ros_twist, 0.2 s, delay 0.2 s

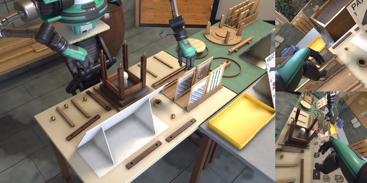R 433 -278 322, -1 0 -100, 41 91 -1, 38, tips 15 21 124, 24 73 125, 6 73 125, -10 40 66, -21 39 59. L 618 196 210, -1 1 -100, -99 13 1, 24, tips 15 -27 124, 23 -67 126, 7 -67 126, -10 -41 66, -22 -39 60. Base. Camera 1241 -667 980, -55 49 -67, 66 75 1

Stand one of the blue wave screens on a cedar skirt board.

right_twist: {linear: {x: 0.000, y: 0.000, z: 0.000}, angular: {x: 0.00, y: 0.00, z: 0.00}}
right_gripper: {position: 0.038}
right_thumb: {thumb_x: 0.000, thumb_y: 0.000, thumb_z: 0.000}
right_index: {index_x: 0.000, index_y: 0.000, index_z: 0.000}
right_middle: {middle_x: 0.000, middle_y: 0.000, middle_z: 0.000}
right_ring: {ring_x: 0.000, ring_y: 0.000, ring_z: 0.000}
right_little: {little_x: 0.000, little_y: 0.000, little_z: 0.000}
left_twist: {linear: {x: 0.006, y: 0.012, z: -0.014}, angular: {x: 0.00, y: 0.00, z: 0.00}}
left_gripper: {position: 0.024}
left_thumb: {thumb_x: 0.000, thumb_y: 0.000, thumb_z: 0.000}
left_index: {index_x: 0.000, index_y: 0.000, index_z: 0.000}
left_middle: {middle_x: 0.000, middle_y: 0.000, middle_z: 0.000}
left_ring: {ring_x: 0.000, ring_y: 0.000, ring_z: 0.000}
left_little: {little_x: 0.000, little_y: 0.000, little_z: 0.000}
cmd_vel: {linear: {x: 0.000, y: 0.000}, angular: {z: 0.00}}
